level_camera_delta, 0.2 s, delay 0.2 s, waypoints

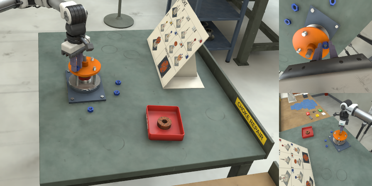R -174 770 1095, 0 100 0, -55 0 -83, 21. Base. Camera 896, 6 62 78, 100 -10 0

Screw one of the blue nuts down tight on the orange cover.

R499501500500439500510 B501500500
